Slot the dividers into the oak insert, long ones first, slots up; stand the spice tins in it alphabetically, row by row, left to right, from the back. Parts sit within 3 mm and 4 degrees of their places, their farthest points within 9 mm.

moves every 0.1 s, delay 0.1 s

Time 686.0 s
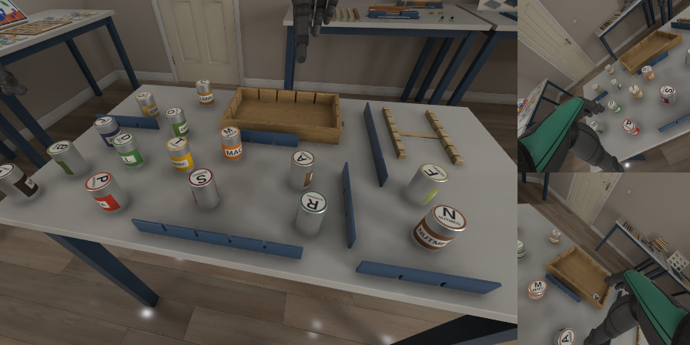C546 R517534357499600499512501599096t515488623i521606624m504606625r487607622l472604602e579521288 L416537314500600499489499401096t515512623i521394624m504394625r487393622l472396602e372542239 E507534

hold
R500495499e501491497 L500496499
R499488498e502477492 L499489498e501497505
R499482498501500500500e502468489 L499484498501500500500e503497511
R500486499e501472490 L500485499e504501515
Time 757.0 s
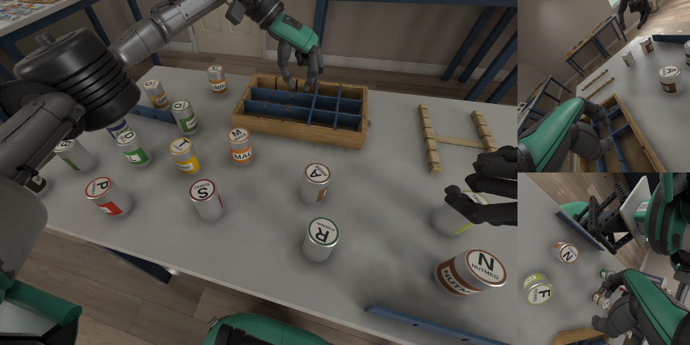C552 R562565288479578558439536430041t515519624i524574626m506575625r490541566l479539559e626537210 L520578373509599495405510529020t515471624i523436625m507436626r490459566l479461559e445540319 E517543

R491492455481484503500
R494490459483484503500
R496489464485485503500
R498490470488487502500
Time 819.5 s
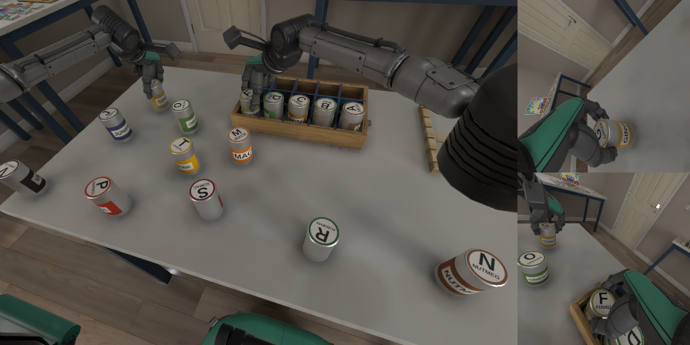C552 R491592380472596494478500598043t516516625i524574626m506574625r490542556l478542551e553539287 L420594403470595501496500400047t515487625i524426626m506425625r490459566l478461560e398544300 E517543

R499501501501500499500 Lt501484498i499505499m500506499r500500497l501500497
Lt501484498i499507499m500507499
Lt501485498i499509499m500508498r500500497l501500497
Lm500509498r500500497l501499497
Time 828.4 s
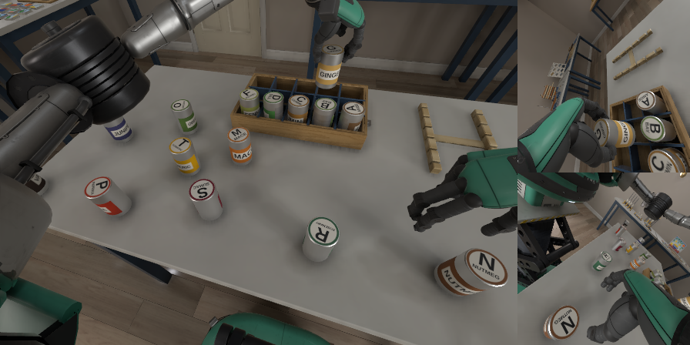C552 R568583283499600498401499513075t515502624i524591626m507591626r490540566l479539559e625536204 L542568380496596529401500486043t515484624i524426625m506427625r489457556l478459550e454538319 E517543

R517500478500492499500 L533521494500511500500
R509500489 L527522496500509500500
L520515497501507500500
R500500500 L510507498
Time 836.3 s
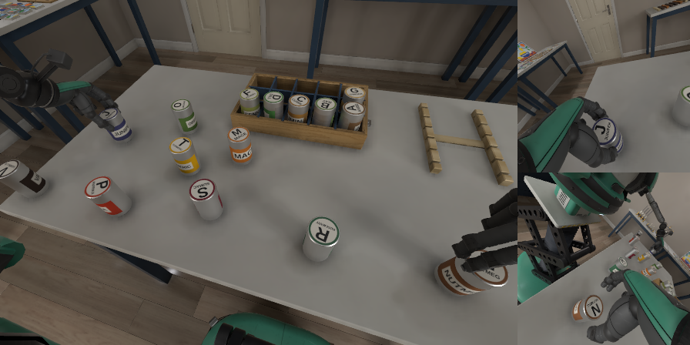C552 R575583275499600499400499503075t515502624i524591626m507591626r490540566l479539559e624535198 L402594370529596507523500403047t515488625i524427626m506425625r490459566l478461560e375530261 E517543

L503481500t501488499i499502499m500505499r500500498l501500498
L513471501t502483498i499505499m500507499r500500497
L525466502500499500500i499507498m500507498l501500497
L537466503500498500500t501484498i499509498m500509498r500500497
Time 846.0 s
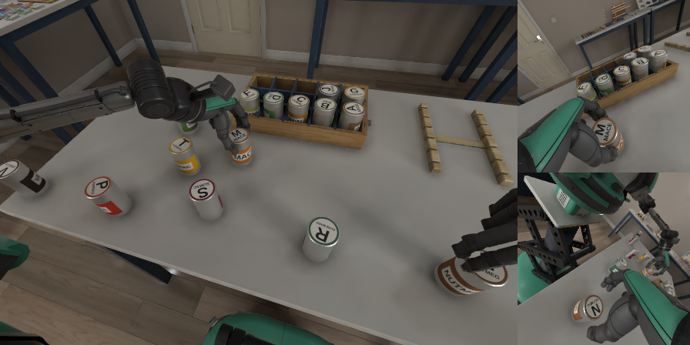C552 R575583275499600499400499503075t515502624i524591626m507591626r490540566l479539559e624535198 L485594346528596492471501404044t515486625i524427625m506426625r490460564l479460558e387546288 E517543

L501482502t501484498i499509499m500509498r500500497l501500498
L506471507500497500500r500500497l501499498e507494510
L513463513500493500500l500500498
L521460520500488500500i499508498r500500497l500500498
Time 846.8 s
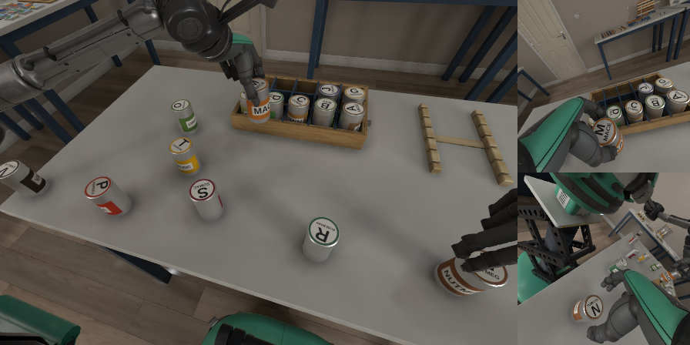C552 R575583275500600499400500503075t515502624i524591626m507591626r490540566l479539559e624535198 L500569362529596500499500400043t515486625i524428625m506427626r490460558l478460553e407544307 E517543

L533493532500481500500e551495527
L534498533501481500500r500499499l500499499e554495523
L534499533501481500500
L533501532501481500500
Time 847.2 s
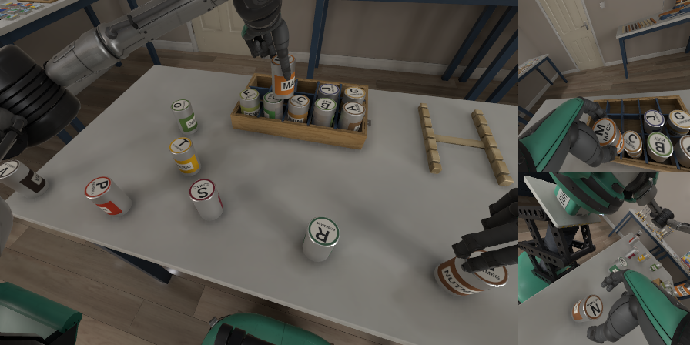C552 R575583275500600499400500503075t515502624i524591626m507591626r490540566l479539559e624535198 L514567376528596507526500404043t515486625i524428625m506427626r490458557l478458551e430542317 E517543

L530500531501482500500r500499499
L524500524501486500500
L516500516501491500500
L507501508501495500500
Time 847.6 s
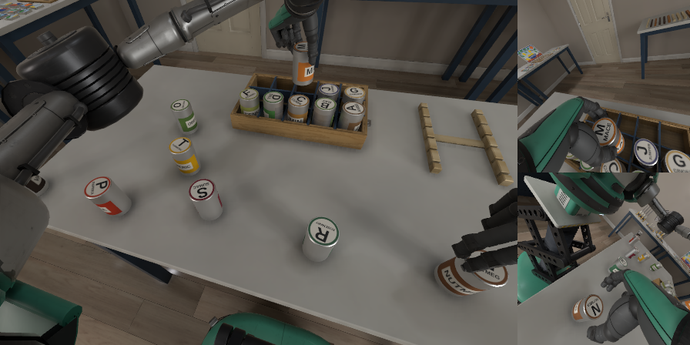C552 R575583275499600499400499503075t515502624i524591626m507591626r490540566l479539559e624535198 L524567386526596513546500411043t515486625i524428625m506427626r490458556l478458551e448540319 E517543

L501500503
hold
hold
R499505500t500502500i500499500m500497500 L500509500
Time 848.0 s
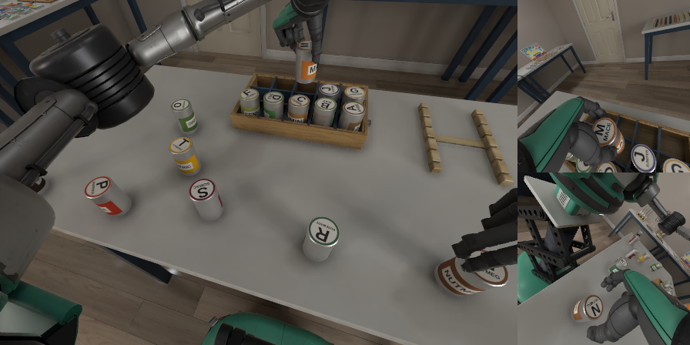C552 R575583275499600499400499503075t515502624i524591626m507591626r490540566l479539559e624535198 L525567387525596514547501412043t515486625i524428625m506427626r490458556l478458551e450540319 E517543

R499512499t500505500i500496500m500495500 L500520501499500501500
R499519499 L500534501499500502500e501511499
R499522500t500504500i500496500m500495500 L500542501499500502500e502514499
R499519500t500504500i500496500m500495500 L500542501e501516498
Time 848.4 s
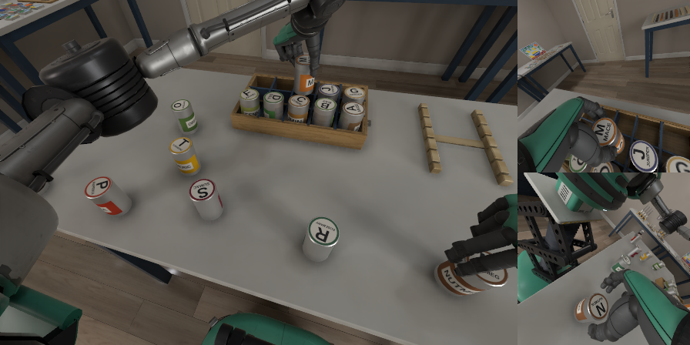C552 R574590275499600499400499503065t515507624i524587626m507586626r490540566l479539559e624536199 L525580388523596513547501412043t515486625i524428625m506427626r490458556l478458551e450545319 E517543

R499514500t500504500i500496500m500495500 L500536500e500515498
R500507500t500504500i500496500m500495500 L500525500
Rt500504500i500496500m500494500 L499516499
Rt500504500i500495500m500494500 L500507499
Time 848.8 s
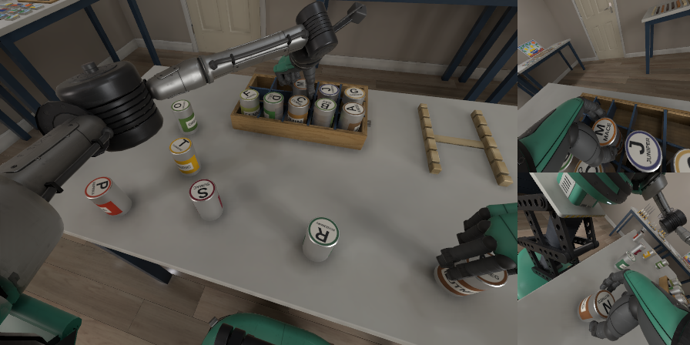C552 R574594275499600499400499503055t515511624i524582626m507579626r490540566l479539559e624537199 L525593387523596513547500412043t515486625i524428625m506427626r490458556l478458551e450550318 E517543

Rt500504500i500495500m500494500 L499501500500500501500
Rt500504500i500495500m500494500 L500500500
Rt500504500i500495500m500494500
Rt500499500i500494500m500499499 Lt501488498i499506499m500506498
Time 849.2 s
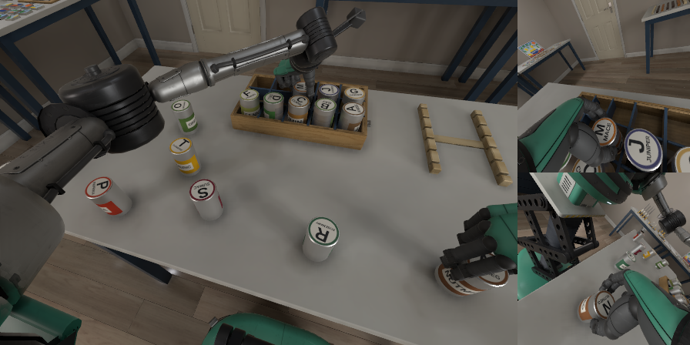C552 R574594275499600499400499503046t515514625i524576626m507574626r490540566l479539559e624537199 L525593388522597513547501412043t515486625i524428625m506427626r490458556l478458551e451550318 E517543

Ri500494500 L500501500t500496500i500502500m500502500
R500499500i500494500 Lt500501500i500499500m500499500
R500492500t500507499i499498499m500496499 Lt500501500i500498500m500498500
R500484500t501514499i499497499m500493499r500500497l500500498 Lt500501500i500498500m500498500
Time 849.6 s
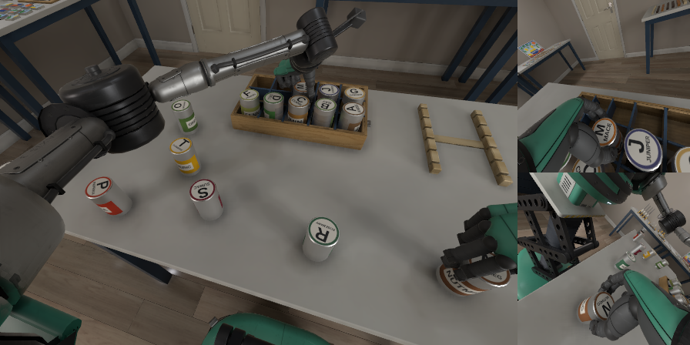C552 R574593275499600499400499503046t515512624i524572626m507573625r490540566l479539559e624536199 L525593388522597513547501412047t515488625i524427625m506426626r490458556l478458551e451550318 E517543

R499472500t501518497i499495498m499492498 Lt500502500i500498500m500498500
R499463500t501516498i499493499r500500497l501500497 L499499500t500505500i500493500m500493500r500501501l500501501
R500457499t500516498i499492499m500491498r500500497 L499492500t500509500i500487500m500488500r500503503l500500503
R500457499l501501498 L499484499t500510500i500485500m500485500r500502506l501502505
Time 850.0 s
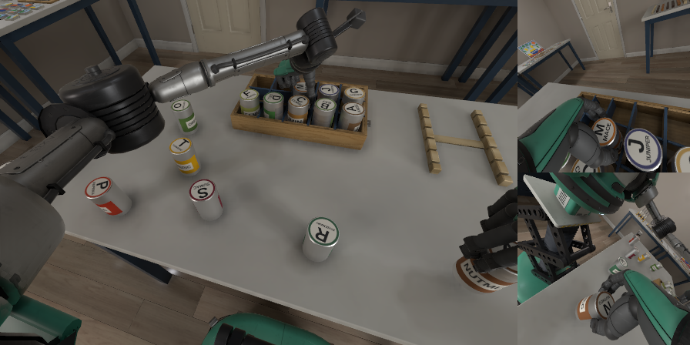C552 R574578275500600500400500503043t516515624i524573626m506573625r491540562l479540556e624535199 L525592388522597513547501412059t515493625i524419626m506419626r490459557l478459552e450550318 E517543

R500465500r500500497l500500498 L497477497500502500500t500506500m500490500l500501503
R499476500 L494474495500505501500t500502500r500500503l501502505
R499488500r499500497l500500498 L487478490499510502500r500500502
L481485486498514504500t500499500r500500502
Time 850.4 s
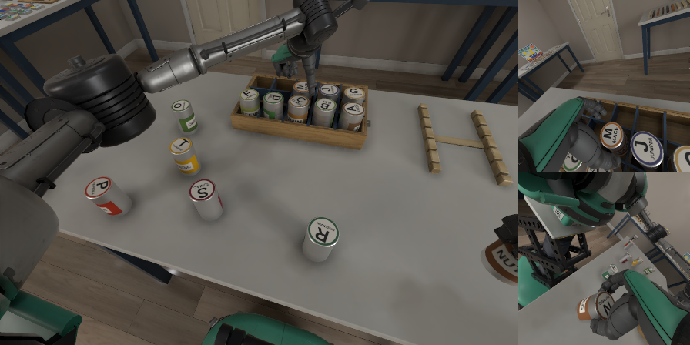C552 R574568275500600500400500503043t515514624i524572626m507572626r490540559l479540554e624534200 L522583385522597511540501408075t515499625i524409625m506409626r490460563l479461558e445547318 E517543

Rr500501498l500501498 L477490483498516504500r500500502l500500502e464494498
L476493482498517504500r500500502l500500501
L476494482499518505500r500500502
Rt501516498r500501499l500501499 L476494482499518505500
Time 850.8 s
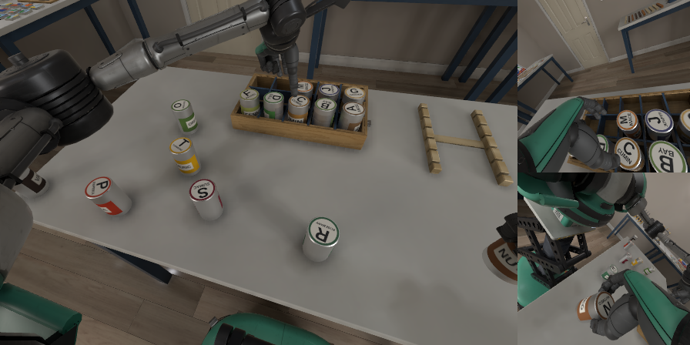C552 R574568275499600499400499503043t515514624i524572626m507572626r490541557l478541552e625534200 L512579378517598504516501401074t515498625i524409625m506409626r490460565l479461560e430545317 E517543

L476494481499518505500
L476494481499518505500
Rr499501499 L476494481500518505500
L476494481500517505500
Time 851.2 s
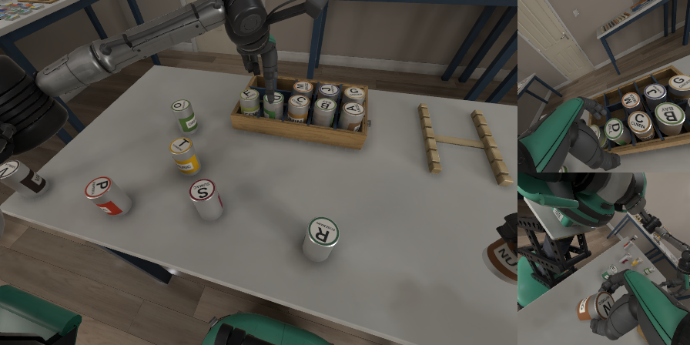C552 R574568275499600499400499503043t515514624i524572626m507572626r490542556l478542551e625534200 L501577369510599500490501401074t515498625i524409625m506409626r490460566l479461560e416544312 E517543

L476494481500517505500
L477494482500517505500
L477494482501517504500
L479495483501516504500
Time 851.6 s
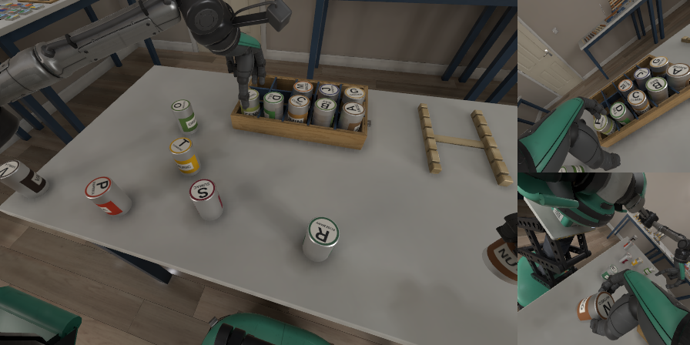C552 R574568275499600499400499503043t515514624i524572626m507572626r490542556l478542551e625534200 L491574362503600500465501406074t515498625i524409625m506409626r490460566l479461560e404542305 E517543

L483496486501513503500
L489497491500509502500
L494498495500504501500
hold
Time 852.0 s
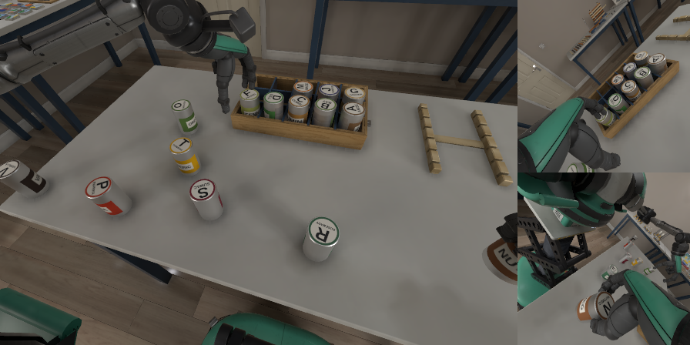C552 R574568275500600499400500503043t515514624i524572626m507572626r490542556l478542551e625534200 L486573357500600501452501412074t515498625i524409625m506409626r490460566l479461560e398541300 E517543

hold
hold
B503499500
B510495500
B519489500
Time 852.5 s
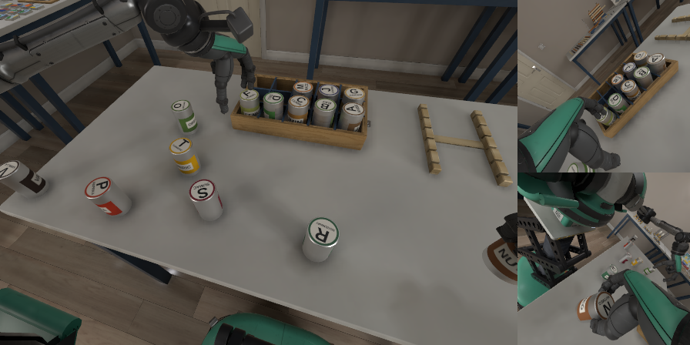C552 R574567275500600500400500503043t515514624i524572626m507572626r490542556l478542551e625534201 L486573358500600501452501412074t515498625i524409625m506409626r490460566l479461560e398541301 E517543

B527484500
L504502503 B530483500
B528484500
B521488500
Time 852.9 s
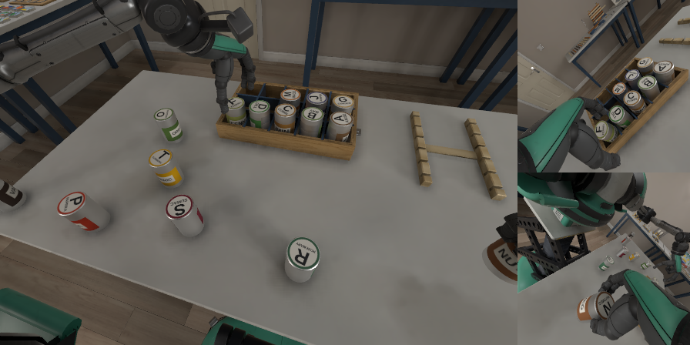C552 R574568274499600499400499503043t515514624i524572626m507572626r490542556l478542551e624534199 L486573357500600500452500412074t515498625i524409625m506409626r490460566l479461560e397541299 E517543

B512494501
hold
hold
hold
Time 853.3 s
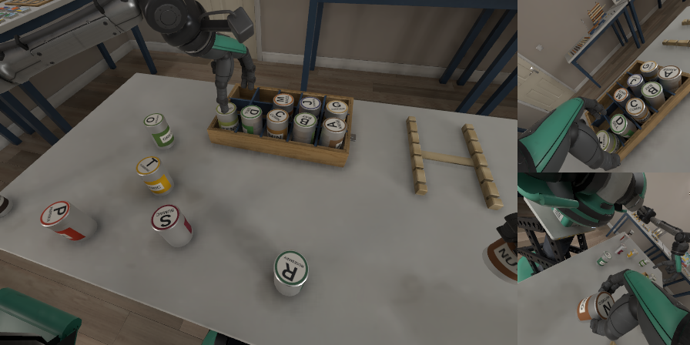C552 R574568275500600499400500503043t515514624i524572626m507572626r490542556l478542551e625534200 L486573357500600501452501412074t515498625i524409625m506409626r490460566l479461560e398541300 E517543

hold
hold
hold
hold
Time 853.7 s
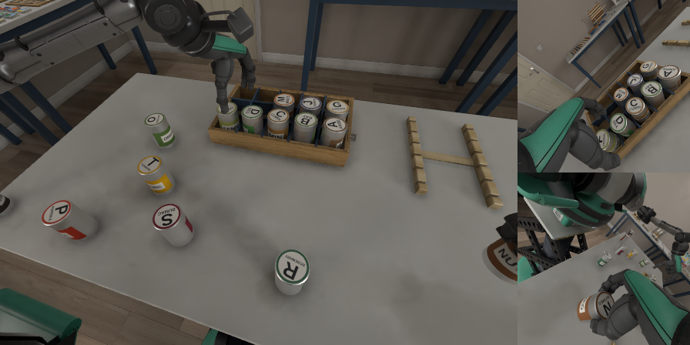C552 R574568275499600499400499503043t515514624i524572626m507572626r490542556l478542551e624534200 L486573357500600501452500412074t515498625i524409625m506409626r490460566l479461560e397541300 E517543

hold
Rm499491497r500501500
hold
R499500502 L499500500500499500500
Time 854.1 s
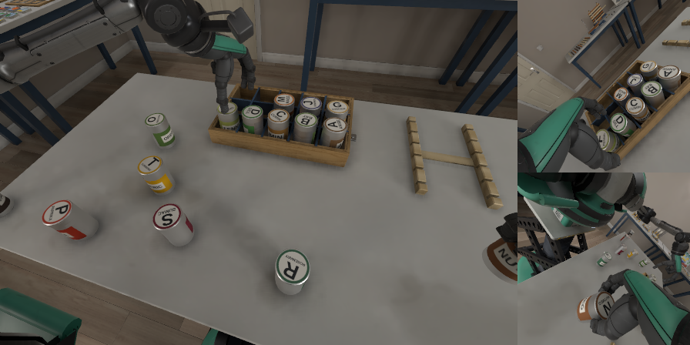C552 R574568275500600499400500503043t515514624i524572626m506572625r490543556l478542551e625534200 L486573357500600501452501412074t515498625i524409625m506409626r490460566l479461560e398541300 E517543

R493499508500503500500 L495500500500496499500
R486499518500505500500 L490501501499493499500
R477499530500508500500 L485503501499488498500
R471499539500511501500 L480504502499484497500
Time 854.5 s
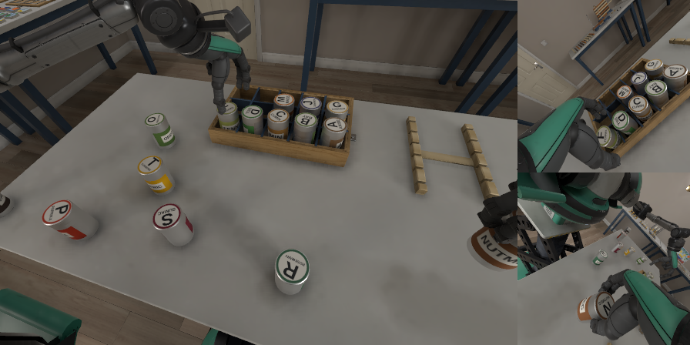C552 R569568282500600499401500510043t515514624i523572626m506572625r490543556l478542551e626535209 L482574358502600500462501408074t515498625i524409625m506409626r490460566l479461560e396541299 E517543

R467498543501513501500 L477504503499482496500
R466498544501514501500 L476504502499481496500
R465498545501514501500e493499547 L476504502499481496500
R465498545501513501500 L477504502499481497500
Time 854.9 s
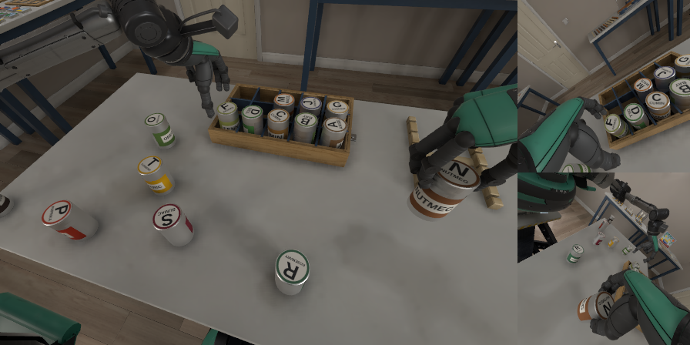C552 R555568301499600498404500529043t515514624i523572626m506572625r490543556l478542551e624536229 L472576359508600500489501401074t515498625i524409625m506409626r490460566l479461560e391541293 E517543

R466497546501513500500 L477504502500481497500
R466498546501514500500 L477504502500481496500
R465498545501514501500 L476504501500481496500
R465498545501513501500e476493542 L476504501501482497500
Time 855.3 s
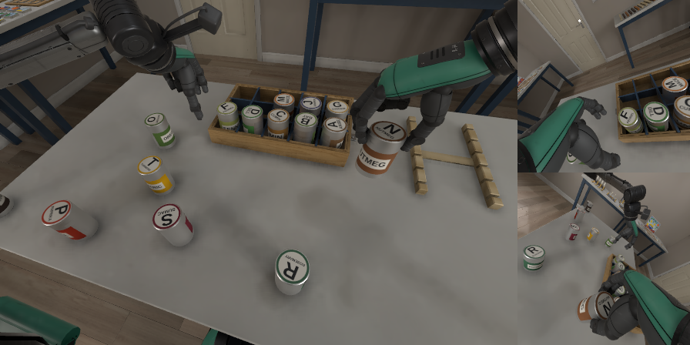C552 R540567320499600498412500547043t515514624i523572626m506572625r490543556l478542551e617535249 L463577360513599503517500401074t515498625i524409625m506409626r490460566l479461560e388540289 E517543

R466498545501513500500e473490540 L477504501501482497500
R466498545502514500500e470491538 L477504501501481497500
R466498545502514501500e467492536 L477504501501481497500
R466498546501513501500e463492535 L477504501502481497500
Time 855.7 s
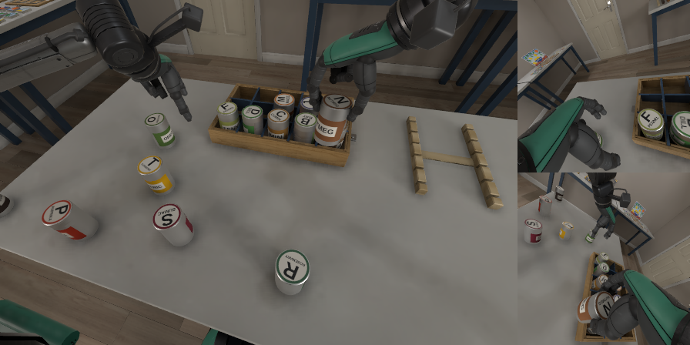C552 R526567339499600499423500563043t515514624i523572626m506572625r490543556l478542551e604532266 L453579361516598509543501410074t515498625i524409625m506409626r490460566l479461560e385539285 E517543

R466498546501513500500e459492533 L477504501502481497500
R466499545501514500500e456493530 L477504501502481497500
R466498545501514500500e452493527 L477504501502481497500
R466499545501514500500t499516498e447493524 L478504501502481497500
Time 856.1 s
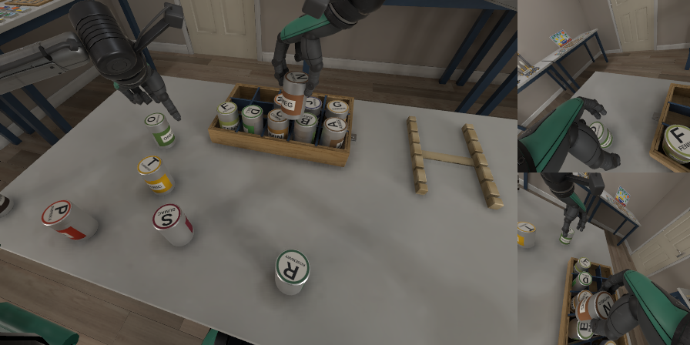C552 R511567358499600499436500577043t515514624i523572626m506572625r490543556l478542551e585529279 L443581361517597517567501426074t515498625i524409625m506409626r490460566l479461560e383539282 E517543

R467499544501513500500e442495521 L478504501503482498500
R470499542501512500500e440497515 L480503501503483498500
R476500532501510500500e447498510 L484503500502487498500
R484499522501507500500 L489501500501491499500
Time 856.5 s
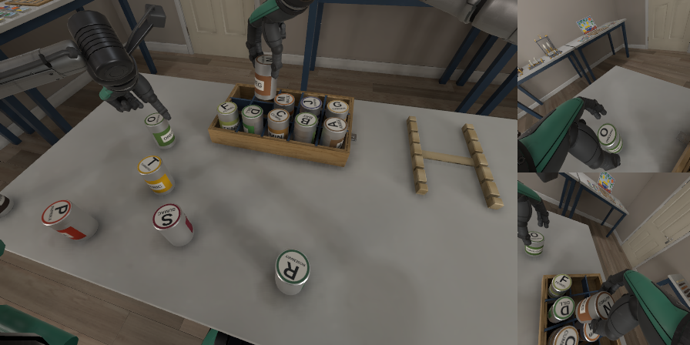C552 R499567375499600499450501587043t514514624i523572626m506572625r490543556l478542551e561527286 L435583362516596524583501444074t515498625i524409625m506409626r490460566l479461560e383539281 E517543

R493498511 L495500500
hold
hold
R502499500501501500500t502516498
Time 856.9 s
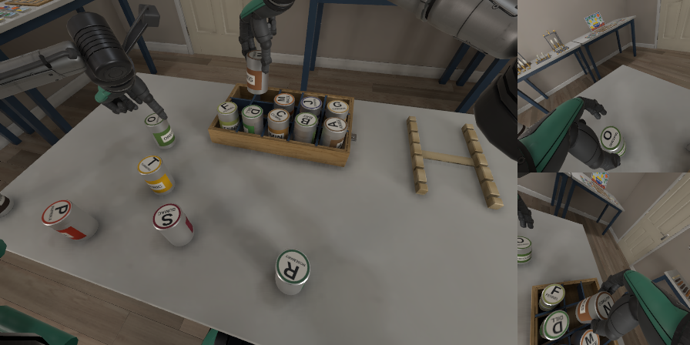C552 R497566378499600500453500588043t514514624i523572626m506572625r490543556l478542551e555527286 L433583362515596525585501447074t515498625i524409625m506409626r490460566l479461560e382539281 E517543

hold
R500500500
R500500500500500499500 L500501500t500498500i500503500m500503500
R499500500501500497500 L500506500t500497500i500505500m500505500
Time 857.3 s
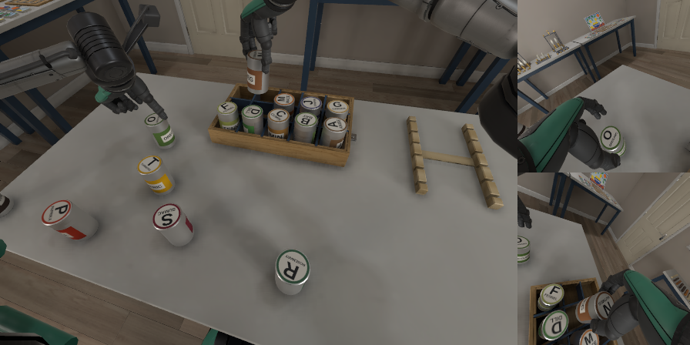C552 R497567378499600500454500589043t515514624i523572626m506572625r490543556l478542551e555527286 L433583362515596525585501447073t515498625i524410625m506409626r490460566l479461560e383539281 E517543

R498503501502500495500 L500513500t500497500
R497512501502500494500 L500520499t500497500i500505500m500505500
R498523501501501495500 L500523500t500497500i500505500m500505500
R499536500 L500520500t500497500i500505500m500505500
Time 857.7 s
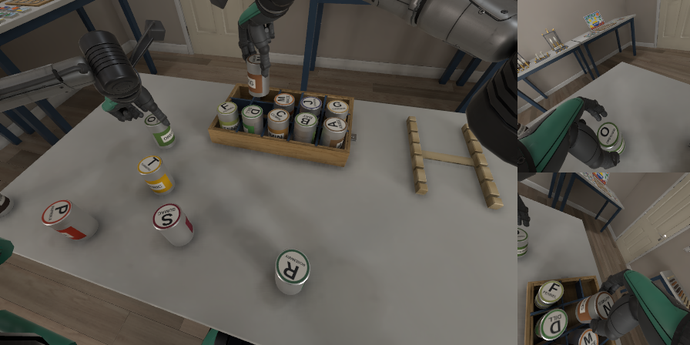C552 R497572379507600502454501589043t515514624i523572626m506572625r490543556l478542551e553529287 L433591362515596525585501447063t515494625i524416625m506416626r490460566l479461560e383540281 E517543

R499543500 L501513500t500497500i500505500m500505500
R500540500 L501507499t500496500i500505500m500506500
R500532500 Li500505500m500506500
R500522500 Lt500496500i500505500m500506500
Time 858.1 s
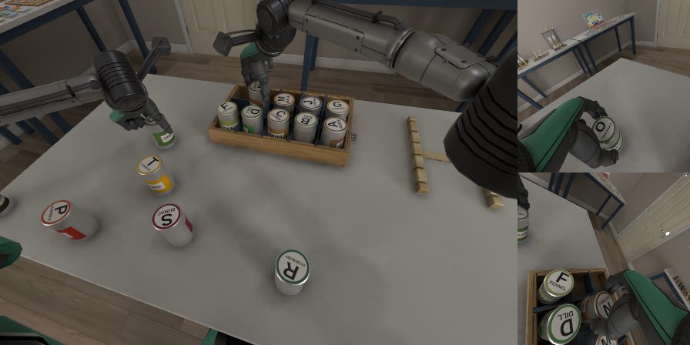C552 R496588379507600502454501589043t515514624i523572626m506572625r490543556l478542551e553537287 L433595362515596525585501447053t515490625i524422626m506423626r490460566l479461560e383541281 E517543

R500514499e500503500 Lt500496500i500505500m500506500
R500506500 L500499500t500496500i500505500m500506500
Lt500500499i500506500m500501500
Li500506500m500500499
